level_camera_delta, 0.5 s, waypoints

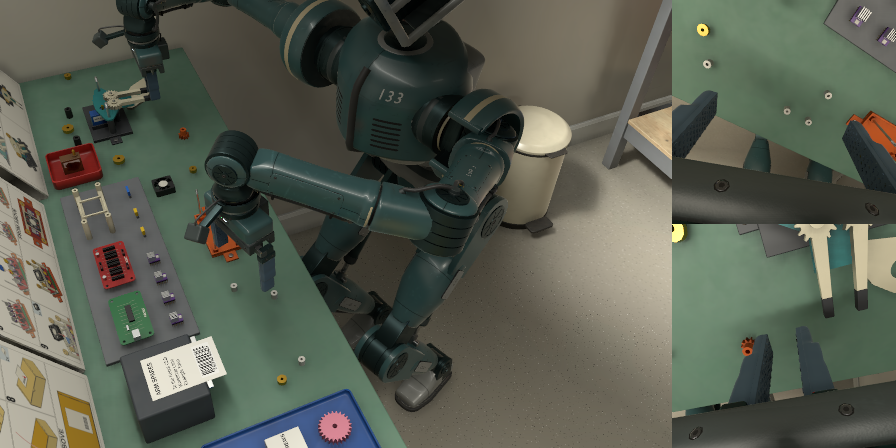R -380 921 1283, -1 100 0, -40 0 92, 22. L -130 848 737, 0 100 0, -66 0 75, 110. Base. Camera 1839, 1 72 69, 100 -2 0

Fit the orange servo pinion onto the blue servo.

R558546464500501499500 L500501500500500500500 B499500500
